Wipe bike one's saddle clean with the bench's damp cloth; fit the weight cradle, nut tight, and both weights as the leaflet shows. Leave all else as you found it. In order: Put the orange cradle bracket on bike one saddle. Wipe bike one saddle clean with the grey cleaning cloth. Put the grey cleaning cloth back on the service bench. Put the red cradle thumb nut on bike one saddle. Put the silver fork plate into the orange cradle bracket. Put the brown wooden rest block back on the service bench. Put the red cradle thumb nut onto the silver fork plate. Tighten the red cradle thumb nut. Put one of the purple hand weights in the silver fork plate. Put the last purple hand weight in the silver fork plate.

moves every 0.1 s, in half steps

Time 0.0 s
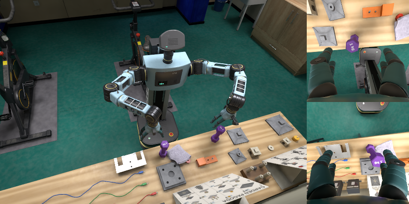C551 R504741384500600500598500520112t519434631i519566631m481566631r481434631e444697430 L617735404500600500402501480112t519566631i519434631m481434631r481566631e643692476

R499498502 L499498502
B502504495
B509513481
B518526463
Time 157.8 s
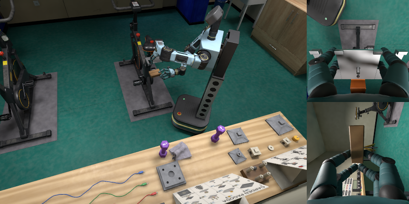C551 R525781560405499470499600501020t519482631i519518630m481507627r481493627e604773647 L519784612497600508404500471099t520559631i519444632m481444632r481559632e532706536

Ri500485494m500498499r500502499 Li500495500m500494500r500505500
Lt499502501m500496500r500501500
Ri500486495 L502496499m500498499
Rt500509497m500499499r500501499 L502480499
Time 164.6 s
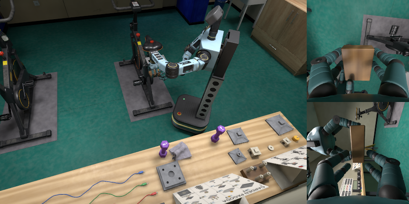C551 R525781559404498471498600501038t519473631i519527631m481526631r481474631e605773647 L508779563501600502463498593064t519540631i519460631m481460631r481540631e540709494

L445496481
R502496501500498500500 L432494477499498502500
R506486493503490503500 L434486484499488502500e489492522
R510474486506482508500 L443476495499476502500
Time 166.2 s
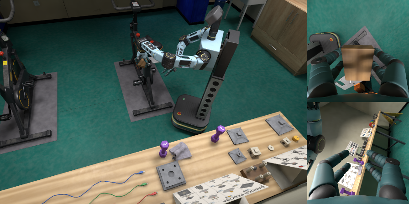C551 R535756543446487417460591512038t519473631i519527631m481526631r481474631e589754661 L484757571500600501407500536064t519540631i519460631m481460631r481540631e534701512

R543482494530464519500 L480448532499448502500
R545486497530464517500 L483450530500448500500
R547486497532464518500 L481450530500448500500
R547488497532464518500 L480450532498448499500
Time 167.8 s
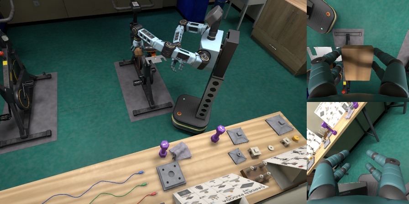C551 R562762557506553416420553529038t519473631i519527631m481526631r481474631e583722676 L475739582500600500405500470064t519540631i519460631m481460631r481540631e534695534

R525520583548482508500
R523520589550484509500
R521518590550486509500
R521518590550486509500
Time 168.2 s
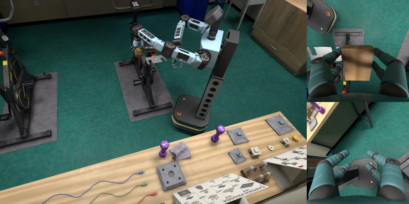C551 R565765570509571431416542533038t519473631i519527631m481526631r481474631e585712680 L475739582500600500405500470064t519540631i519460631m481460631r481540631e534695534

R518514591550486509500
R517510595550488509500
R514500600550490509500
R511492603552492509500
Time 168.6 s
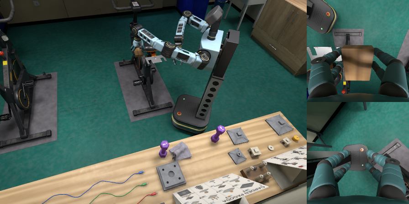C551 R568768587508589456411526537038t519473631i519527631m481526631r481474631e588704682 L475739582500600500405500470064t519540631i519460631m481460631r481540631e534695534

R508486605552494509500e527436508
R508486605551496511500
R504482604551496511500
R497478601550496509500
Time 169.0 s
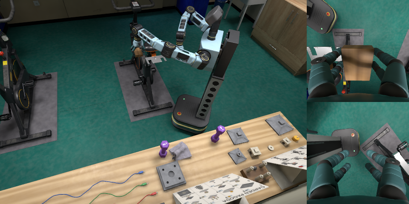C551 R568766605503598482409510539038t519473631i519527631m481526631r481474631e593694684 L475739582500600500405500470064t519540631i519460631m481460631r481540631e534695534

R484470602542500506500
R467460603530506505500
R448446603518510503500
R434436601508514500500e544486528
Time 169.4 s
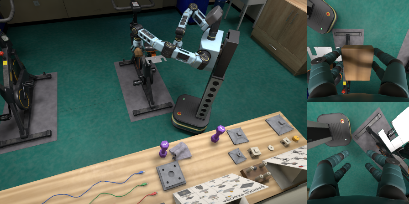C551 R564760622499600500409499542038t519473631i519527631m481526631r481474631e599690688 L475739582500600500405500470064t519540631i519460631m481460631r481540631e534695534

R424430598504514499500
R419428595502516501500
R412430590502516501500
R405436586500516500500
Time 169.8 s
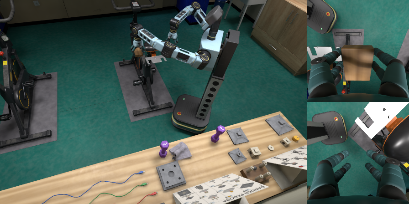C551 R551749637499600502413499549038t519473631i519527631m481526631r481474631e605688691 L475739582500600500405500470064t519540631i519460631m481460631r481540631e534695534

R392448574500514500500
R381462562500514500500e449496460
R370480544499512502500
R361492531499510502500
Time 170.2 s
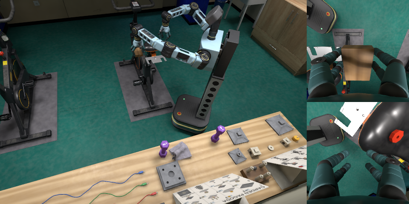C551 R532742648501600501417500556038t519473631i519527631m481526631r481474631e598688686 L475739582500600500405500470064t519540631i519460631m481460631r481540631e534695533

R356500521499510502500
R361506519499508504500
R392516511499508504500
R431526506
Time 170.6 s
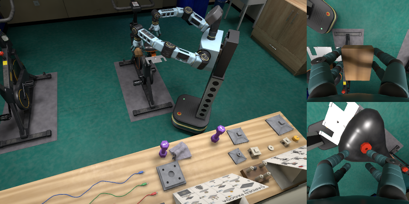C551 R510742652502600500420502560038t519473631i519527631m481526631r481474631e584693671 L475739582500600500405500470064t519540631i519460631m481460631r481540631e534695533

R466522502
hold
hold
R502502501
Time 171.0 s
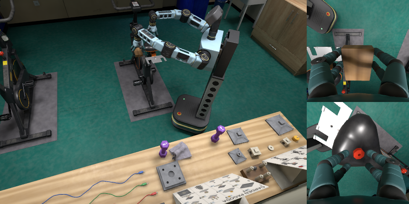C551 R506745652501600500421501561038t519473631i519527631m481526631r481474631e581695667 L475739582500600500405500470064t519540631i519460631m481460631r481540631e534694533

Lt499485499m501526495
hold
hold
Lt500483498i501527495m501527495r501474495
L505498497i500528495m500528494r500473495
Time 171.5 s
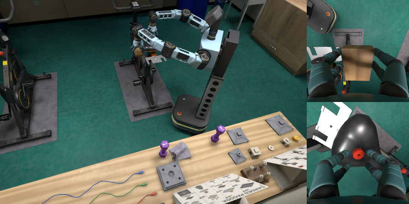C551 R505745652500600500421500561038t519473631i519527631m481526631r481474631e581695668 L475739582500600500405500470064t518540631i519460631m481460631r481540631e534695533

hold
hold
hold
R502502501494502498500t500503500i500497500m500498500r500502500
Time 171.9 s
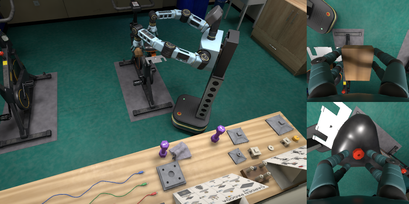C551 R505745652500600500421500561038t519473631i519527631m481526631r481474631e581695668 L475739582500600500405500470064t519540631i519460631m481460631r481540631e534694533

R501506504489506495500t500505499i500492499m500491498r500508498
R500510506481510492500t500502500i500497500m500498500r500502500
R501512511476514491500t500506498i500491498m500490497r500510497
R501512511474516490500t500499501i500502501m500502501r500498501
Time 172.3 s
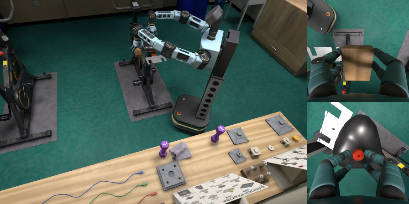C551 R505747653504599489424510565026t519478630i519521630m481520630r481480630e580698667 L475739582500600500405500470064t519540631i519460631m481460631r481540631e534694533

R501514511474516490500i500502501
R502516507478512491500
R503520503485508493500
R507522498491504495500
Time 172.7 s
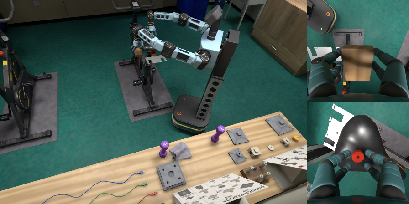C551 R505750654508597477430522568032t519476631i519524631m481523631r481476631e577702663 L475739582500600500405500470064t519540631i519460631m481460631r481540631e534694533

R507524496m500501500
R508522494
R507518496
hold
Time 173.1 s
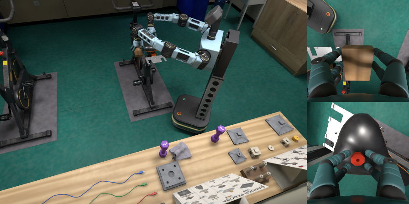C551 R505753653509597476430523568032t519476631i519524631m481524631r481476631e577704664 L475739582500600500405500470064t519540631i519460631m481460631r481540631e534694533

R505504497
hold
hold
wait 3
R508500500
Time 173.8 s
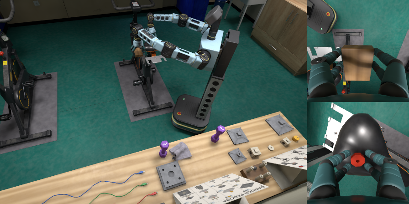C551 R505753653509597476430523568032t519476631i519524631m481524631r481476631e577704664 L475739582500600500405500470064t519540631i519460631m481460631r481540631e534694533

R509500498
hold
hold
hold
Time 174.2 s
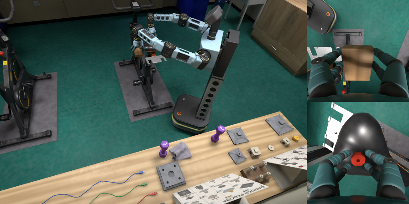C551 R505754653509597476430523568032t519476631i519524631m481524631r481476631e578704665 L475739582500600500405500470064t519540631i519460631m481460631r481540631e534694533

hold
Rt500506500i500490500m500490500r500505500
R506502500
Rt500506500i500495500m500495500r500505500
Rt500506500i500495500m500495500r500505500
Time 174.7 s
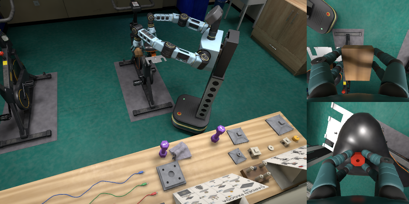C551 R505754653509597476430523568019t519481631i519516631m481517631r481480631e578704666 L475739582500600500405500470064t519540631i519460631m481460631r481540631e534694533

Rt500505500m500497500r500505500
Rt500502500i500498500m500498500r500501500
Rt500505498i500492497m500491497r500508497
Rt500509496i500485494m500485494r500513495
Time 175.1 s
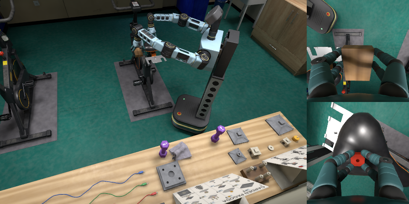C551 R505754653509597476430523568013t519485631i519514631m481515631r481484631e578704666 L475739582500600500405500470064t519540631i519460631m481460631r481540631e534694533

Rt500510496i500485494m500485494r500514495
Rt500507497i500490496m500489496r500511496
Rt500504498i500493497m500491497r500509497
Ri500494497m500492497r500507497
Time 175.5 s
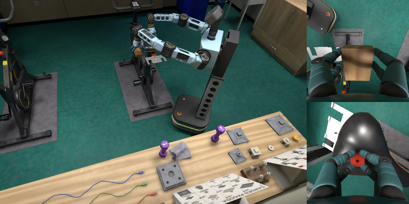C551 R505754653509597476430523568008t519488630i519511630m481513630r481485630e578704666 L475739582500600500405500470064t519540631i519460631m481460631r481540631e534694533

Rt499503499i500494498r500508497
Rt499504499m500491497r500509497
Rt499505499i500491497m500489496r500511496
Rt500505498i500491496
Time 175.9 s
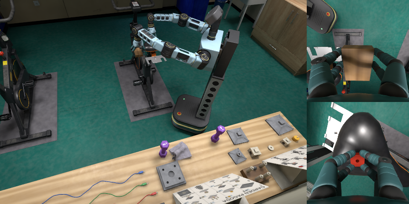C551 R505754653509597476430523568008t519488630i519511630m481513630r481485630e578704666 L475739582500600500405500470064t519540631i519460631m481460631r481540631e534694533

R506492495504500501500i500492496m500490496
R507476492509500505500t500504499i500494498m500491497r500508497
R510462480515494507500t500502499i500496498m500493497r500507497
R517454465518484510500r500508497
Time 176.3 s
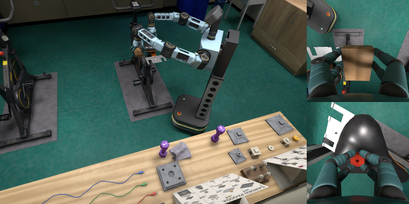C551 R506750652507598481429518568007t519488630i519511630m481513631r481485630e579702667 L475739582500600500405500470064t519540631i519460631m481460631r481540631e534694533

R521462444520464510500
R527476425519444512500
R531488411517430513500t499504499i500494498m500491496r500510496e502472492
R533496404515422513500i500493498m500490496r500511496e502474488
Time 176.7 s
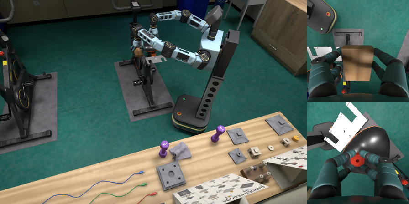C551 R509747640503600494411506545006t519488630i519510630m481513630r481485630e581696668 L475739582500600500405500470064t519540631i519460631m481460631r481540631e534695533

R533502404514418510500t500505498i500491497m500488495r500513495
R531508411512418508500t500506498i500491496m500487494r500514494
R526514420511416505500m500486494
R523522430510416501500t500504498i500493497m500488495r500512495
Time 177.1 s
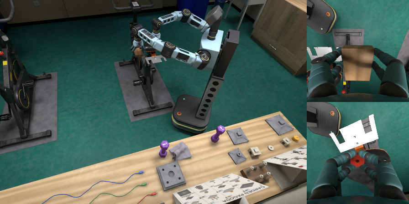C551 R513748627500600501400500506004t519489630i519509629m481512630r481486630e580693665 L475739582500600500405500470064t519540631i519460631m481460631r481540631e534695533

R519534443508424500500t500503499i500494498m500489496r500511496
R515552457506438500500i500495498m500490496r500510496
R511570476504458499500r500511496
R506586495t499501500i500497499m500492497r500508497
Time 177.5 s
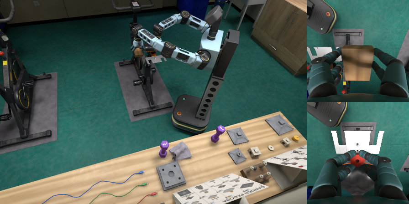C551 R516757619499600506406501467005t519489630i519510630m481512630r481486630e578696662 L475739582500600500405500470064t519540631i519460631m481460631r481540631e534695533

R502588509t499500500i500499499m500493497r500507497
R500578513t499501500i500497499
R501558511t500502499
Rt500504499i500494498m500490497r500510497
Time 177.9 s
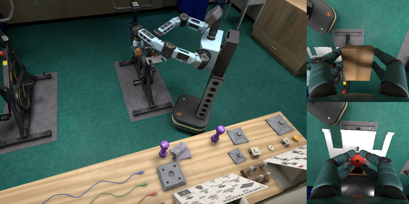C551 R515769621499600506406501465008t519487630i519511630m481513630r481486630e577702663 L475739582500600500405500470064t519540631i519460631m481460631r481540631e534695533

Rt500502499i500497499m500494498r500507498
R502502501m500493498
hold
Rm501494497
hold
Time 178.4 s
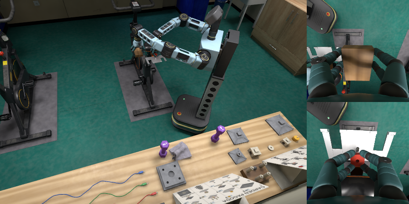C551 R515770621499600506406501465009t519487630i519512630m481513631r481485630e577703663 L475739582500600500405500470064t519540631i519460631m481460631r481540631e534695533

Li499527495m499527495
Rt499503499i501495498m501493497r501508497
Rt499504499i501494498m501492497r501509497
Rm501491497r501509496
Rm501491497r501509496
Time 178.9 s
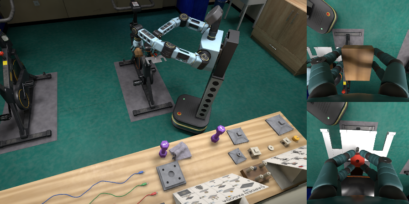C551 R515770621499600506406501465008t519487631i519512630m481513630r481486630e577703663 L475739582500600500405500470064t519540631i519460631m481460631r481540631e534695533

R501498502i501494498r501509497
Rt499503499i501494498m501492497r501508497
Ri501495498r501507498
Rt499502499i501495498m501493498r501507498
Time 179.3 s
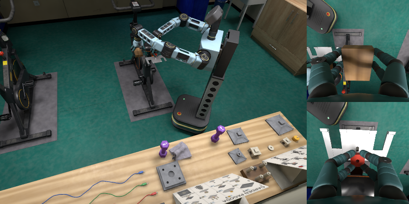C551 R515770621499600506406501465008t519487631i519512630m481513630r481486630e577703663 L475739582500600500405500470064t519540631i519460631m481460631r481540631e534695533

Ri501496498m501494498r501506498
Ri501496498m501494498r501506497 Li499527495m499527495r499474495
Rr501507497
R502500499t500503499i501495498m501492497r501508497
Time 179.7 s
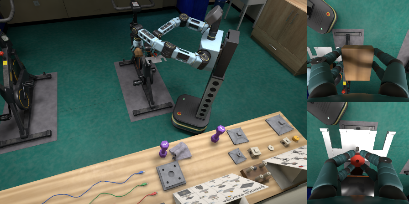C551 R515770621499600506406501465009t519487630i519512630m481513630r481485630e577703663 L475739582500600500405500470064t519540631i519460631m481460631r481540631e534695533

R504502495t500504499i501494498m501491497r501509497
R507506490i501493497m501490496r501510496
R508510486498500501500i501493497m501491496r501510496
R511514485i501493498m501491497r501509497
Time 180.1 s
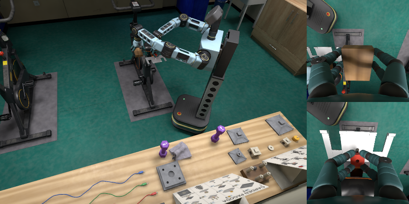C551 R515771620499600506406501465008t519487631i519511630m481513630r481486630e577704663 L475739582500600500405500470064t519540631i519460631m481460631r481540631e534695533

R508518488i501494498m501492497r501509497
R506520493
R503518497502500501500t499503499i501495498m501493497r501508497
R502514501i501496499m501493498r501507498 Li499527495m499527495r499474495
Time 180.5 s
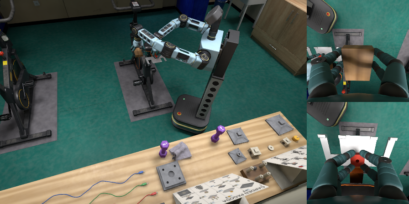C551 R516774618498600505406500465008t519487631i519512630m481513630r481485630e576705663 L475739582500600500405500470064t519540631i519460631m481460631r481540631e534695533

Rt499502499i501496499m501494498r501507498 Li499527495m499527495r499474495
Ri501496499m501494498r501507498 Li499527495m499527495r499474495
Ri501496498m501494497r501507497 Li499527495m499527495r499474495
Ri501497498m501494497r501506497 Li499527495m499527495r499474495
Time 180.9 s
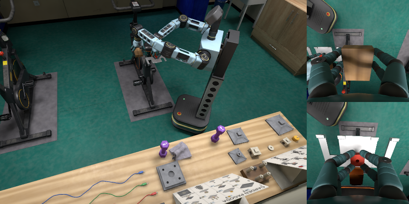C551 R516775618498600506406500465009t519487630i519512630m481513630r481485630e576705662 L475739582500600500405500470064t519540631i519460631m481460631r481540631e534695533

Ri501496498m501494497r501507497 Li499527495m499527495r499474495
Rt499503499i501495498m501492497r501508497 Li499527495m499527495r499474495
R504502501t499505498i501492497m501490496r501511496 Li499527495m499527495r499474495
R504506501503500503500t499506498i501491497m501489496r501512496e499496496 Li499527495m499527495r499474495
R504510501506500502500i501492497m501489496r501512496 Li499527495m499527495r499474495
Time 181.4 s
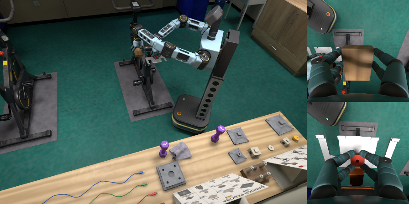C551 R516776618498600506406500465008t519487630i519511630m481513630r481486630e576705662 L475739582500600500405500470064t519540631i519460631m481460631r481540631e534695533

R504510501508498502500i501492497m501489496r501511496 Li499527495m499527495r499474495
R501508502505522504500 Li499527495m499527495r499474495
R501506502502564509500t500504499i501493498m501489496r501511496 Li499527495m499527495r499474495
R501506502498606512500t500505498i501492497m501488495r501512495 Li499527495m499527495r499474495
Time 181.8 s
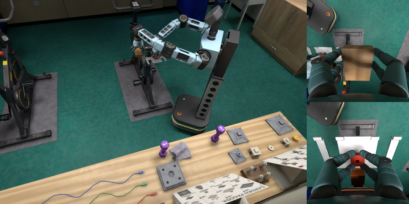C551 R516777618497600509403499475008t519487630i519511630m481513631r481486630e576705661 L476739582500600500405500470064t519540631i519460631m481460631r481540631e534695533

R501504502498630514500t499506498i501491496m501487494r501513494 Li499527495m499527495r499474495
R502504501496640513500i501490496m501486494r501514494 Li499527495m499527495r499474495
R502504501496642513500t499506498i501489496m501485493r501514494e498492491 Li499527495m499527495r499474495
R504504501496642513500t499507498i501488496m501484493r501514494 Li499527495m499527495r499474495
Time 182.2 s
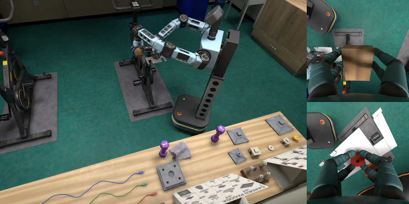C551 R516777619496600509408493538007t519488630i519511630m481513631r481486630e576704661 L475739582500600500405500470064t519540631i519460631m481460631r481540631e534695533

R504504501496642513500i501488496m501484493r501514494 Li499527495m499527495r499474495
R504504501496644513500i501488495m501484493r501514494 Li498527495m499527495r498474495
R502504501495644515500i501488495m501485493r501514494 Li498527495m498527495r498474495
R502504501495644515500t500506498i501489495m501486494r501512495e497490489 Li498527495m498527495r498474495
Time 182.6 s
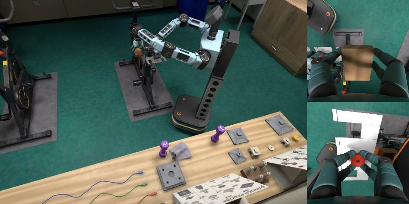C551 R516777619497600509472490595008t519488630i519511630m481513631r481487630e576702660 L475739582500600500405500470064t519540631i519460631m481460631r481540631e534695533

R502504501495642515500t500505498i501490495m501487494r501511495 Li498527495m498527495r498474495
R502504501496642513500i501490496m501487494r501510496 Li498527495m498527495r498474495
R502504501496642513500i501490496m501488495r501510496 Li498527495m498527495r498474495
R502504501496644513500t499505498i501489495m501486494r501511496 Li498527495m498527495r498474495
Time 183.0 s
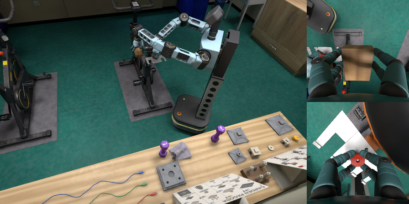C551 R516777619496599509548493587008t519488630i519512630m481513630r481487629e576700659 L476739582500600500405500470064t519540631i519460631m481460631r481540631e534695533

R502504501495644515500t499506498i501488495m501485494r501512496 Li498527495m498527495r498474495
R502504499495644515500i501487495m501485494r501512496e498486485 Li498527495m498527495r498474495
R502504499495642515500i501487494m501485493r501513495 Li498527495m498527495r498474495
R502504499496642513500i501488494m501485494r501512495 Li498527495m498527495r498474495
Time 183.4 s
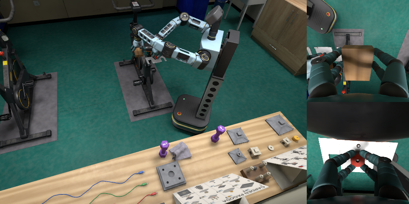C551 R516777619496599509596501527008t519487630i519511630m481513630r481487629e576697658 L476739582500600500405500470064t519540631i519460631m481460631r481540631e534695533

R500504500498642514500i501489495m501486495r501512496 Li498527495m498527495r498474495
R500502500496644513500i501489495m501487495r501512495 Li498527495m498527495r498474495
R500502500498644514500i501489495m501487495r501512495 Li498527495m498527495r498474495
R500502500495644515500i501490495m501487495r501512495 Li498527495m498527495r498474496
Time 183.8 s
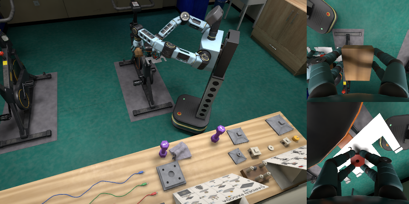C551 R516777619497599510591507460008t519487630i519511630m481512630r481486630e576695656 L476739582500600500405500470064t519540631i519460631m481460631r481540631e534695533

R500504500495642515500i501490496m501487496r501512496 Li498527495m498527495r498474496
R500502500495642515500i501490496m501487495r501512496e501480477 Li498527495m498527495r498474495
R500502500496642513500i501490496m501487495r501513495 Li498527495m498528495r498473495
R499502502496644513500i501490496m501487495r501513495 Li498527495m498528495r498473495
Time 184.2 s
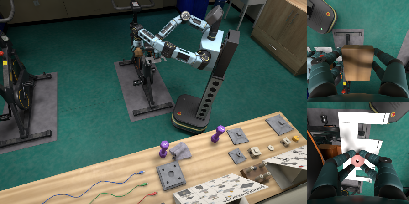C551 R516777618496599510526510404008t519487630i519511630m481512630r481486630e577692653 L476739582500600500405500470064t519540631i519460631m481460631r481540631e534695533

R501502502495644515500t499506498i501491497m501488495r501512495 Li498527495m498528495r498473495
R501502502496620513500i501491497m501488495r501512495 Li498527495m498528495r498473495
R501502502498578508500i501492497m501489495r501512495 Li498527495m498528495r498473495
Rt499505498i501492497m501489495r501511495 Li498527495m498528495r498473495
